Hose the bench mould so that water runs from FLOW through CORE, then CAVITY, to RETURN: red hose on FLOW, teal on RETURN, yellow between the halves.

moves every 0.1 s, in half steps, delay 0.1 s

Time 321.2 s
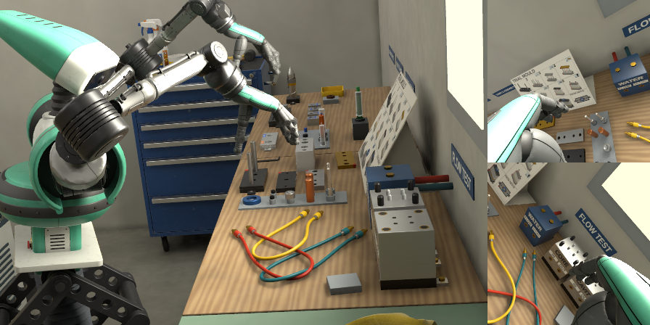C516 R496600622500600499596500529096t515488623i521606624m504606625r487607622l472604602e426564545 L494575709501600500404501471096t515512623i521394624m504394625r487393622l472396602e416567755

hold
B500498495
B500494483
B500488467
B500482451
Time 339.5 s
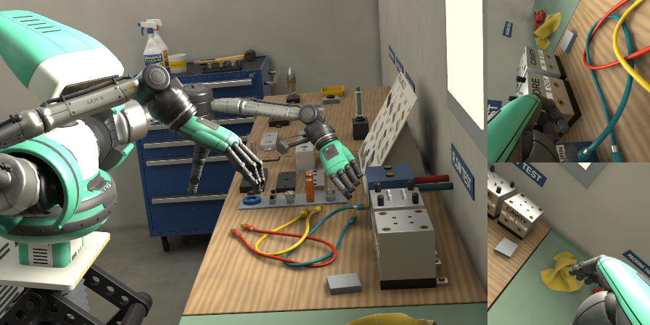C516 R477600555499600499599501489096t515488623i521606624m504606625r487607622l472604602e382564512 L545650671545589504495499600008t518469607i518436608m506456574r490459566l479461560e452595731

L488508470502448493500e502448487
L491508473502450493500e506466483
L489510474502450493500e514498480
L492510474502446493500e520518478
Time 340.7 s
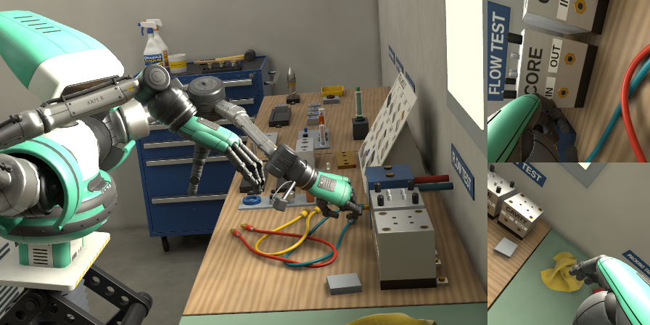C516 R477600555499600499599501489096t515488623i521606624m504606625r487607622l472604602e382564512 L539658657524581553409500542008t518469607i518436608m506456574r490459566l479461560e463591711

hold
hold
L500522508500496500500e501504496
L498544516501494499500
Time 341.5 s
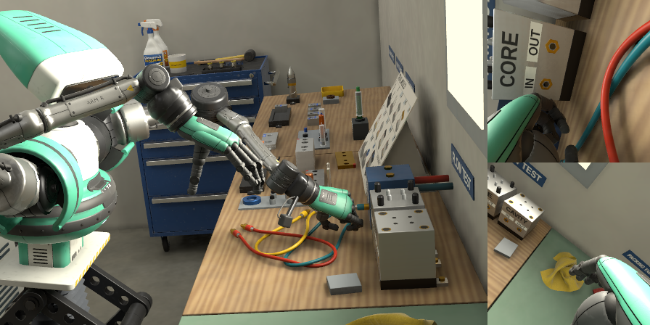C516 R477600555499600499599501489096t515488623i521606624m504606625r487607622l472604602e382564512 L539667660522581555406501535008t518469607i518436608m506456574r490459566l479461560e464595708

L499514501
hold
L500500500
L500500500t500498500i500503500
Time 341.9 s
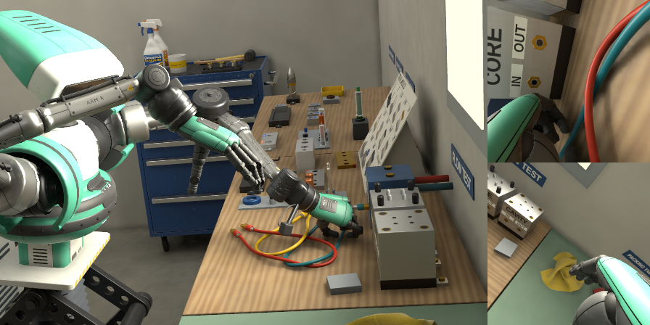C516 R477600555499600499599501489096t515488623i521606624m504606625r487607622l472604602e382564512 L538671660522580555406501535008t518469607i518436608m506456574r490459566l479461560e464597708

Lt500495500i501505500
Li500505500
Li501505500
Li500505500
Lt500499500i501505500
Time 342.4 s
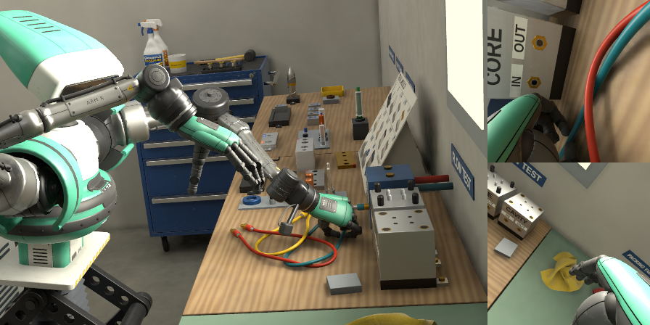C516 R477600555499600499599501489096t515488623i521606624m504606625r487607622l472604602e382564512 L539671660522580555406501535001t518465607i518441608m506456574r490459566l479461560e464597708

Lt500498500i501505500
Lt500497500i501506500
Lt500496500i501506499
Lt500500498i500502498
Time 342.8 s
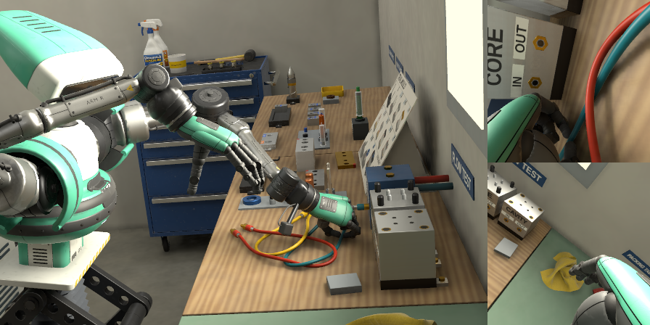C516 R477600555499600499599500489096t515488623i521606624m504606625r487607622l472604602e382564512 L539671660522581555406501535000t518465607i519445609m506456574r490459566l479461560e464597708

Lt500495497i501506496m500500499l500500499
Lt500492495i501509494m500500497r500500497l500500497
L499500499t501490495i502510494l501500497
L496494487m500500497r500500497
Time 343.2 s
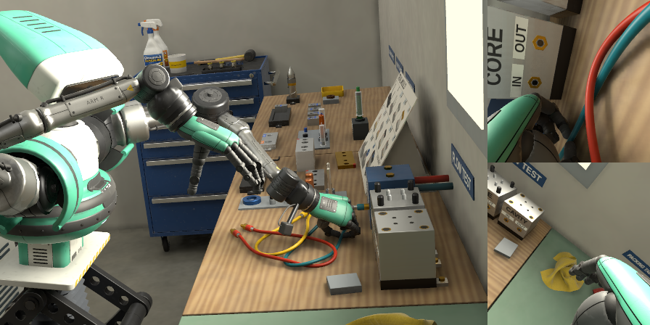C516 R477600555499600499599501489096t515488623i521606624m504606625r487607622l472604602e382564512 L539671660522581555406501535000t518464607i519446608m506456573r490459565l479461559e464597708

L492490472500502500500i502509495m500500497r500500497l501499498
L488488459m500500497l500500498e506492477
L487488452500504500500t499494497i498507496m500500497r500500497l500500498e509492469
L487492449501504499500i497506497m500500497r500500497l500500498e508496468
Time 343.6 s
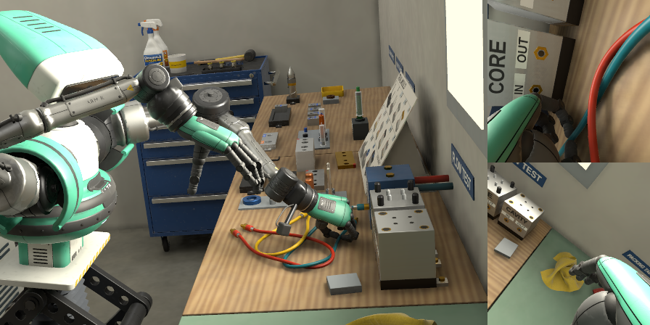C516 R477600556499600499599501489096t515488623i521606624m504606625r487607622l472604602e382564512 L537670655522581555407501536000t520464606i523446608m506456569r490459561l479460556e465596705

L487496449500504500500t498496498i497505497m500500497l500499498e508502468
L487498449500504500500m500500497r500499498l500499498e506502466
L487500449500504500500e505502468
L487500449t500495498r499498499
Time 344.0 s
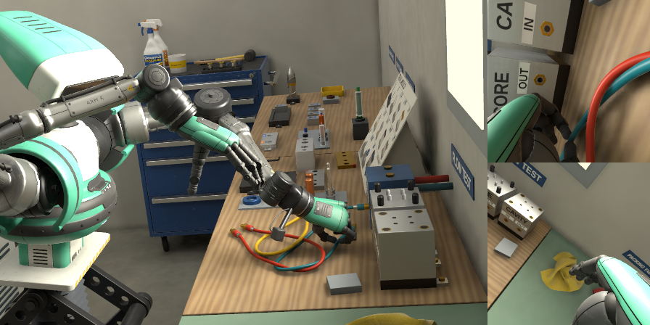C516 R477600555499600499599501489096t515488623i521606624m504606625r487607622l472604602e382564512 L534669645523580555408501538000t518464607i519446609m507456566r490459558l479459553e466596698

L487504452500504500500
L488508456
L491510467i501505497m500500501
L493506482t500498498i501502498m500500502r500500502l500500502
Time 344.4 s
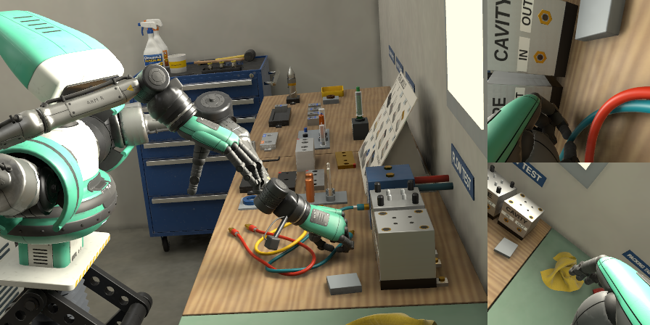C516 R477600555499600499599501489096t515488623i521606624m504606625r487607622l472604602e382564512 L532670635525580554409501540000t518464607i519446609m507456565r490458557l478459553e467597691

L497502494500502500500t500502499i500495499m500500505l500500503
Lt500505500i499491499r500502506l500501503
Lt500505500i499492499m500501507r500501504
L500498500m500500506l500500502
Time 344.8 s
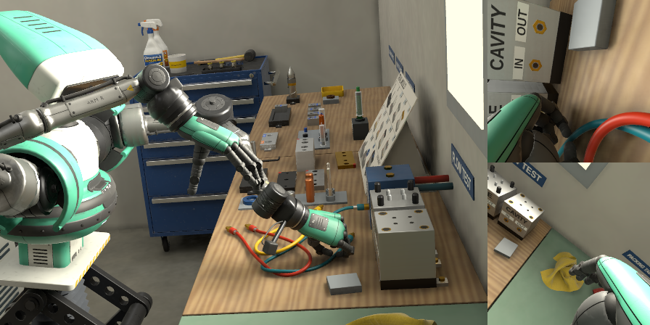C516 R477600555499600499599501489096t515488623i521606624m504606625r487607622l472604602e382564512 L531671632525580554409501541002t518466606i519442608m507456569r490458560l478459555e467598689

Lt500501500r500500502l500500502
Lr500500502
Lr500500502l501500502
Lr500500502
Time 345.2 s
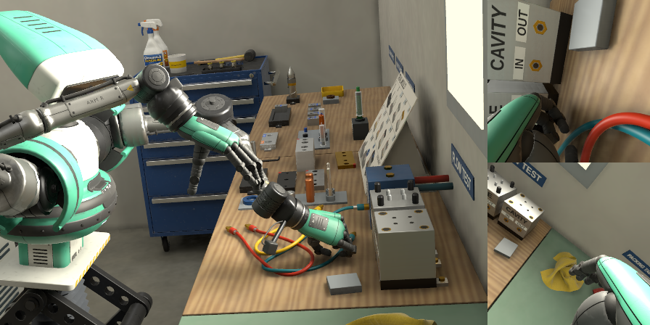C516 R477600555499600499599501489096t515488623i521606624m504606625r487607622l472604602e382564512 L531670632525580554409501541008t518469606i518436607m507456575r490459565l478460558e467598689

Ll501500501
Lr500501501l500501501
hold
L500496500
L500474500499500499500
L503448503l501500500e498470513
L508422514497500497500e495456527
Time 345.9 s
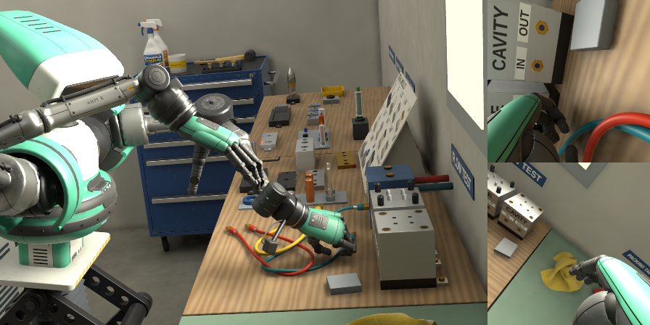C516 R477600555499600499599501489096t515488623i521606624m504606625r487607622l472604602e382564512 L531669632526580554409501541008t518469606i518436607m507456575r490460566l478461560e467598690

L517412529497498494500e491452539
L529442553495498489500e491474551
L539486568493500487500e491498556
L534522561493500487500e492512547
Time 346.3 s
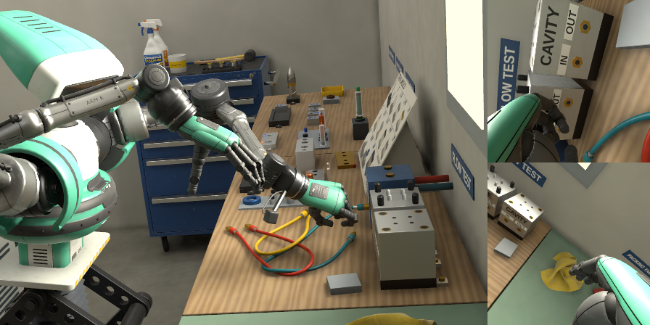C516 R477600555499600500599500489096t515488623i521606624m504606625r487607622l472604602e382564512 L534654636528580552409505541008t518469606i518436607m507456575r490460566l479461560e466590697

L522532540494500491500
L508524517
L503510506
hold
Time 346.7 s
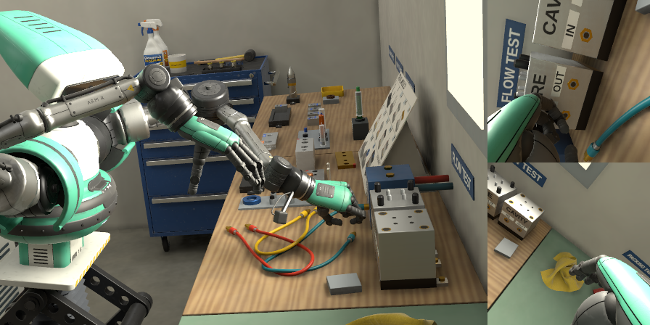C516 R477600556499600499599501489096t515488623i521606624m504606625r487607622l472604602e382564512 L540658647534580549409514540008t518469606i518436607m507456575r490460566l479461560e465592704

hold
L504516504503500500500
L506534509504500501500
L506542509503500503500
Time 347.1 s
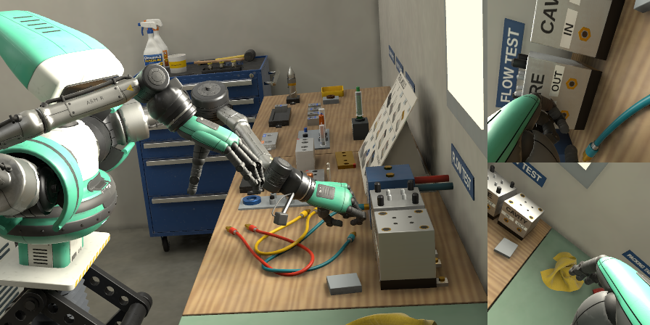C516 R477600555499600499599500489096t515488623i521606624m504606625r487607622l472604602e382564512 L541660647534580549409514540008t518469606i518436607m507456575r490460566l479461560e465593704

L504538507503500503500
L504530507
L501526504
L501520501
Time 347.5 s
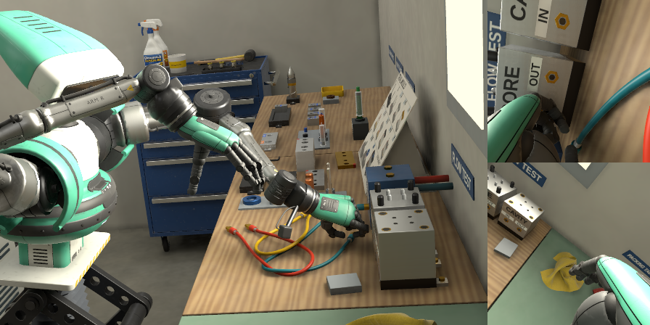C516 R477600555499600499599501489096t515488623i521606624m504606625r487607622l472604602e382564512 L542668649532580551409511540008t518469606i518436607m507456575r490460566l479461560e465597703

L500518500
L499512499
hold
hold
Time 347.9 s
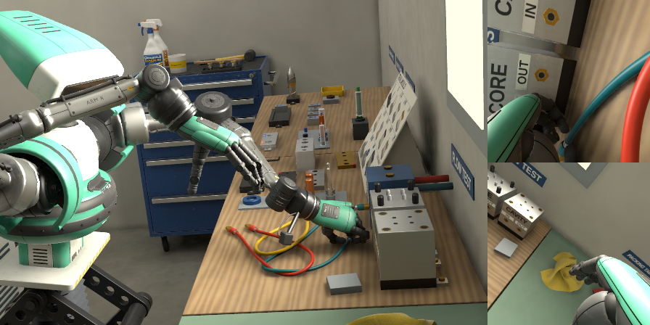C516 R477600555499600499599500489096t515488623i521606624m504606625r487607622l472604602e382564512 L542671649533580551409511540008t517469606i518436607m507456575r490460566l479461560e466599702

Lt501498500i500502500
Lt501496500i500505500
hold
Lt501497501i500505501
Lt501498501i500505500
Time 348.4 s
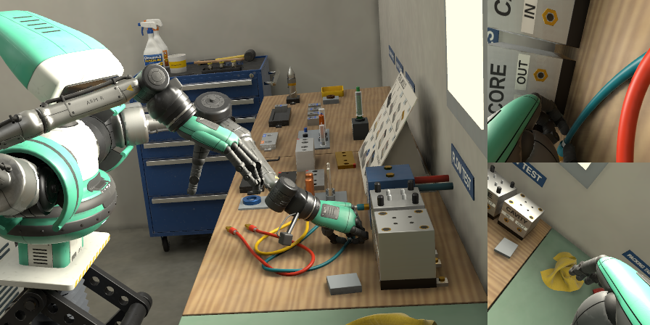C516 R477600555499600499599500489096t515488623i521606624m504606625r487607622l472604602e382564512 L542671649533580551409511541003t516466606i518440608m507456575r490460566l479461560e466599702

Li501505500
Lt501498500i501506499
Lt501497500
Li501506499
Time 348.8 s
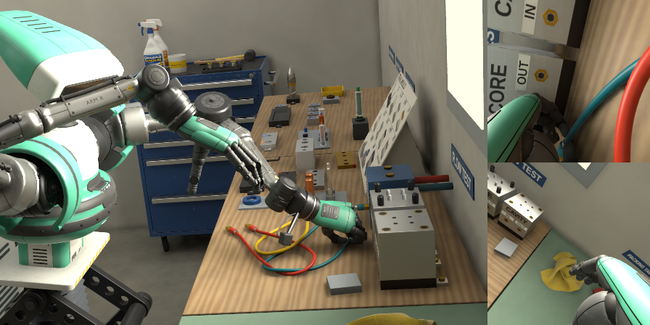C516 R477600555499600499599500489096t515488623i521606624m504606625r487607622l472604602e382564512 L542671649533580551409511541000t517465606i518443609m507456575r490460566l479461560e466599702

Lt501498499i501504498m500500499
Lt502490494i502511493m500500497r500500498l500500498
Lt503483490i504517488r500500497
Lt503481489i504519487m500500497l501500497
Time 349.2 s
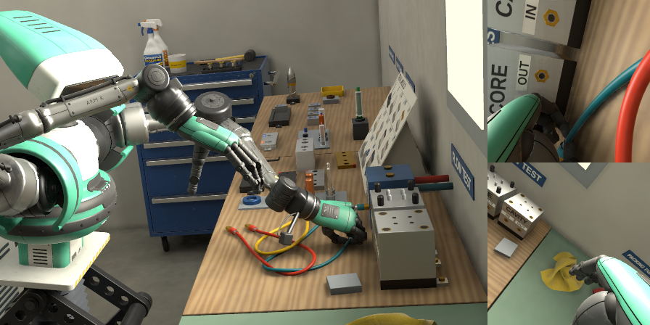C516 R477600555499600499599500489096t515488623i521606624m504606625r487607622l472604602e382564512 L542671649533580551409512541000t517465606i519445609m507456574r490460566l479461559e466599702

Lm500500497r500500497
Lt502484491i503517489m500500497r500500497l501499497
L499502501t502482489i504518487m500500497
Lm500500497r500500497l500500498
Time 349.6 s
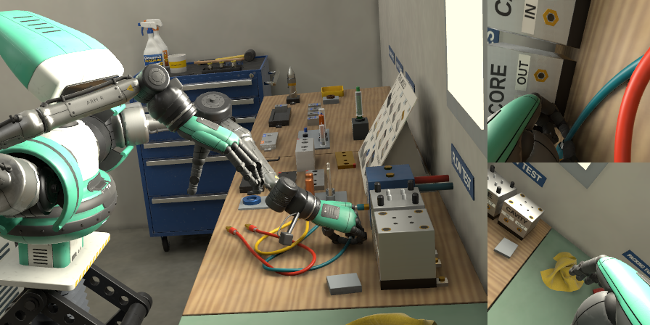C516 R477600555499600499599500489096t515488623i521606624m504606625r487607622l472604602e382564512 L542671649533580551409511540000t517464606i519445608m507456570r490460562l479461556e466599702

Lt502482489m500500497r500499497l500500498
Lm500500497l500500498
Lm500500497r500499497l500499498
Lt502484491i503517489r500500499l500500499
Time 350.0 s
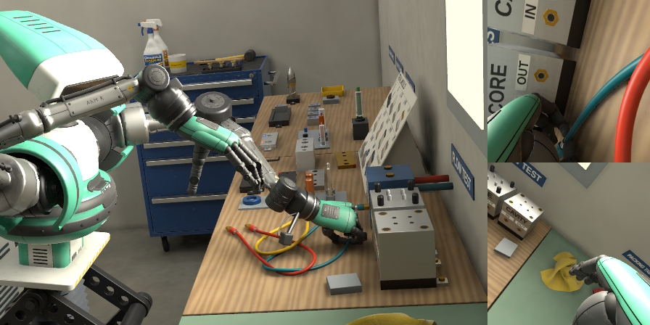C516 R477600555499600499599500489096t515488623i521606624m504606625r487607622l472604602e382564512 L542671649533580551409512541000t518463605i519445608m507456566r490459559l479460553e466599702

Lt501491495i502509494m500500502r500500502l501500502
Lt500501499i499498498m500501507r500501504l500501504
Lt500506502i499492500m500502508r500500507
Lt500507502i498491500m499500507r500500506l501502503
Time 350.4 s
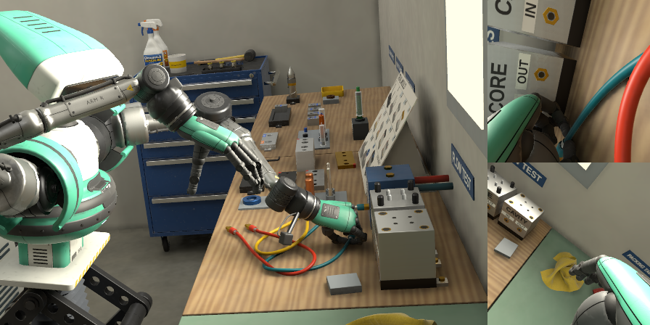C516 R477600556499600499599500489096t515488623i521606624m504606625r487607622l472604602e382564512 L542671649533580551409511540000t518464605i520444607m507456567r490460560l479460554e466599702

Lt500508503i498492501m499500502r500499503l501501503
Li499498500m500499502r500500502
Lt501505502
Lt501504502l500500501
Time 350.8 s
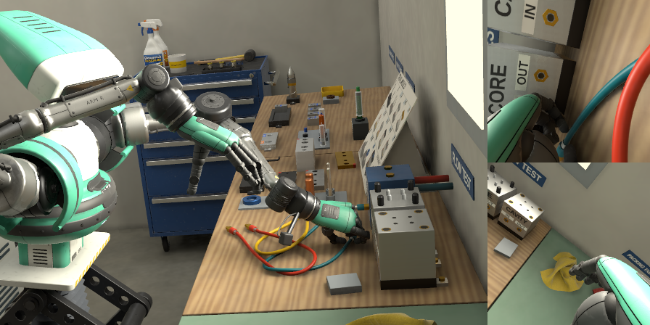C516 R477600555499600499599500489096t515488623i521606624m504606625r487607622l472604602e382564512 L542671649533580551409511541008t517469606i517435608m506457573r490459565l479462558e466599702

hold
Lt502504502l500499501
hold
Lt502503502
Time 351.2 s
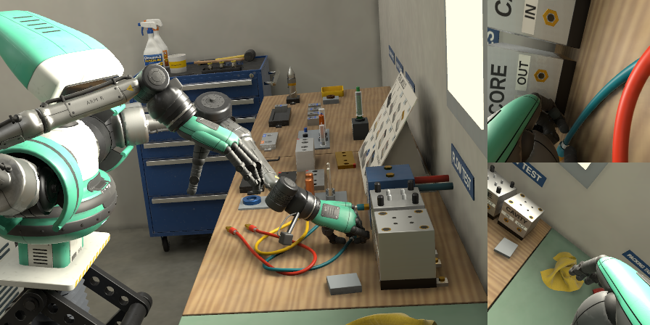C516 R477600555499600499599500489096t515488623i521606624m504606625r487607622l472604602e382564512 L542671649533580551409511540009t516470606i518436608m507457574r490460566l479462559e466599702

L499494501e500490500
L499470501e499478504
L497448497499500499500t502502501e496470513
L496438490496500496500t500498499e496472513
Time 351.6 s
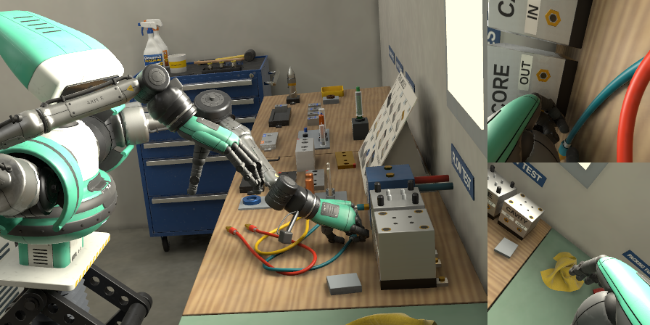C516 R477600555499600499599501489096t515488623i521606624m504606625r487607622l472604602e382564512 L542670649532580551409511541010t518472608i518436608m507457574r490460566l479461559e466597702

L493452487e496478510
L496472493t499497498e499486501
L499492499500500500500t499498499
hold
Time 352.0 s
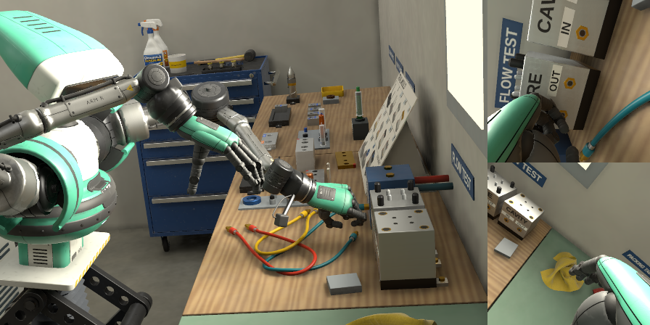C516 R477600555499600499599500489096t515488623i521606624m504606625r487607622l472604602e382564512 L541659647534580549410514540009t518471607i518436608m507457574r490460566l479461560e465593704

hold
L504510504501508504500
L507522507504516507500
L508530511507522510500
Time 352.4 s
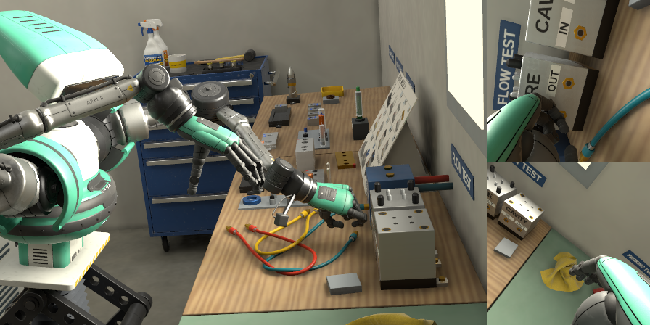C516 R477600555499600499599500489096t515488623i521606624m504606625r487607622l472604602e382564512 L541661648534580549411512544008t518470606i518436608m507457574r490460566l479461560e465593704

L508534511507524510500
L508532511506520509500
L507530507504514507500
L503528503501508504500
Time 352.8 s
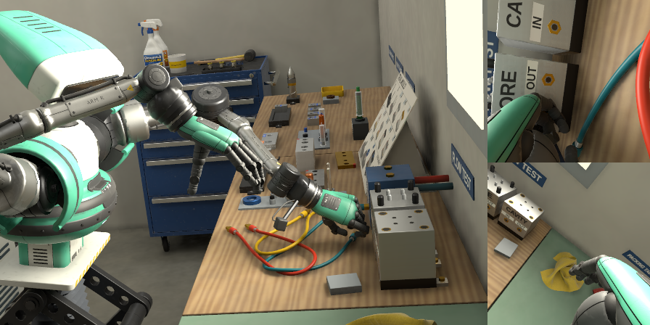C516 R477600555499600499599501489096t515488623i521606624m504606625r487607622l472604602e382564512 L543667650536580547418504557008t518470606i518436608m507457574r490460566l479461560e464595707

L500526500
L500516500
L500504500
hold
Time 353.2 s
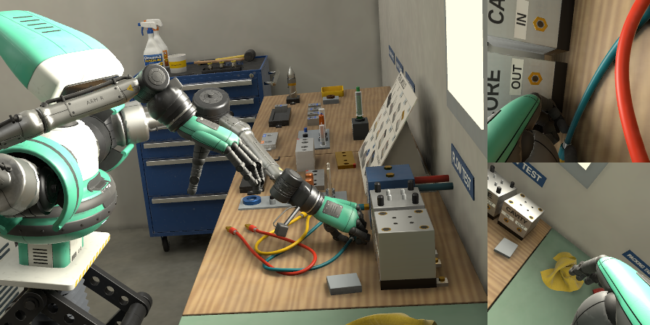C516 R477600555499600499599500489096t515488623i521606624m504606625r487607622l472604602e382564512 L544671650537580547419503559008t517469606i518436607m507457574r490460566l479461560e464597707

Lt500498500i500502500
Lt500496500i500505500
hold
Li501505500
Lt501498500i501505500
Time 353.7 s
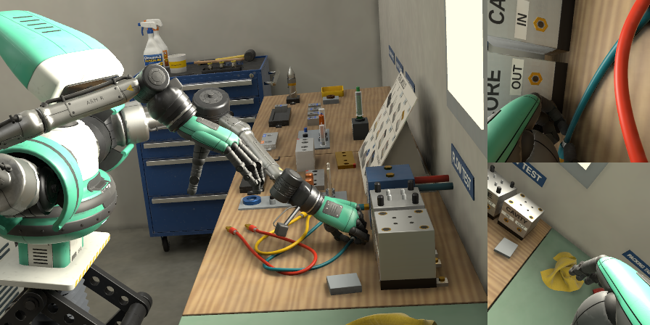C516 R477600555499600499599500489096t515488623i521606624m504606625r487607622l472604602e382564512 L544671650537580547419503559003t517466606i518440607m507457574r490460566l479461560e464597707

hold
Lt500498500i500504500
Lt500501500i500505500
Lt500502500
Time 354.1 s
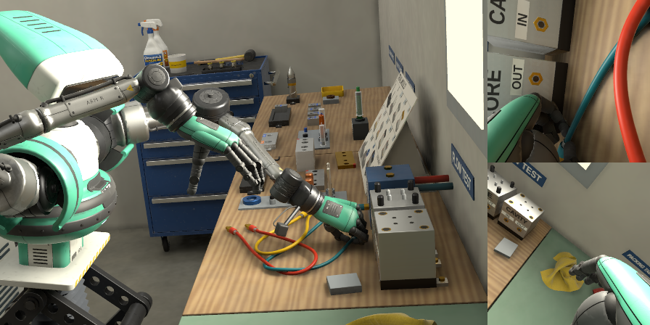C516 R477600555499600499599500489096t515488623i521606624m504606625r487607622l472604602e382564512 L544671650537580547419503559000t517465606i519443608m507457574r490460566l479461560e464597707

Lt500498499i500503499
Lt501489495i502509495m500500498r500500498l500500498
Lt502482490i503514490m500500497r500500497
Lt502481489i504516489m500500497l501500497
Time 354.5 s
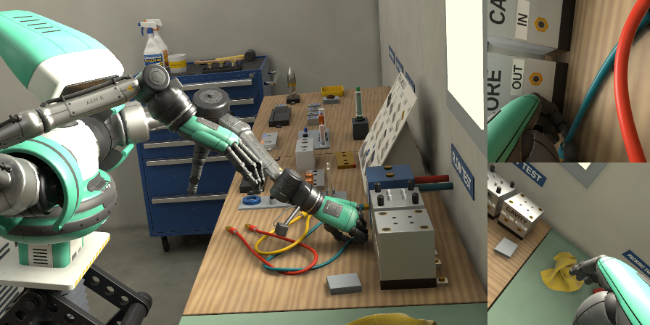C516 R477600555499600499599500489096t515488623i521606624m504606625r487607622l472604602e382564512 L544671650537580547419503559000t518465606i519445608m507457573r490460565l479461559e464597707

Lm500500497r500500497
Lm500500497r500500497l501499498
Lm500500497l500500498
Lm500500497r500500497l500500498
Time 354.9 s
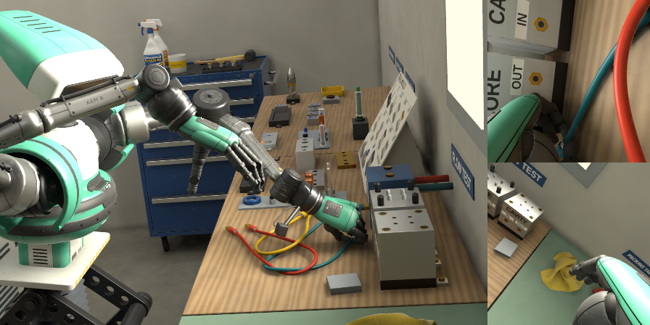C516 R477600555499600499599500489096t515488623i521606624m504606625r487607622l472604602e382564512 L544671650537580547419503559000t518464605i519445607m507457569r490460562l479460556e464597707

L499498501m500500497l500500498
L499480499i504517489m500500497r500500497l500499498e500482500
L499456496503504497500t502484491i503515490m500500497l500499498
L496432482511512489500t502487493i503513492m500500497r499499498l500499498
